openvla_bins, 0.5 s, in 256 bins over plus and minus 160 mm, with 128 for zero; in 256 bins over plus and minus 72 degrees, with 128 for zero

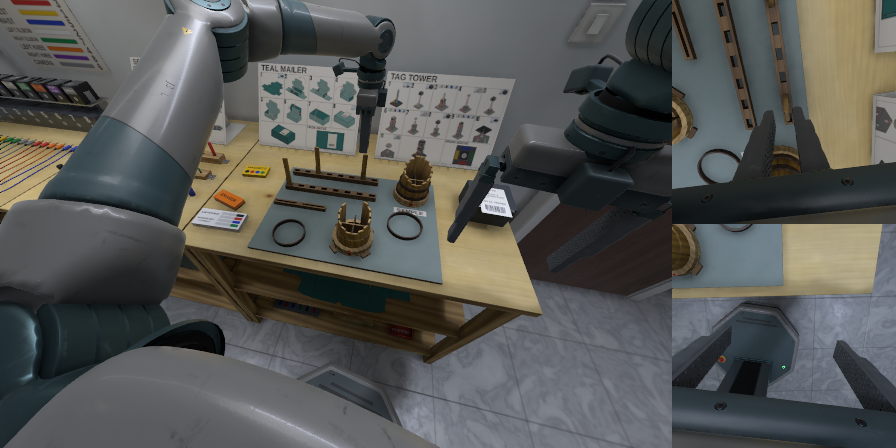R 250 33 334, 0 65 76, 93 28 -25, 128. L 87 -239 688, 0 66 75, 22 -73 64, 22. Base. Camera 521, 0 -65 -76

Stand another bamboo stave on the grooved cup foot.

128 128 128 128 128 128 255 128 131 132 128 128 128 45 128 128 128
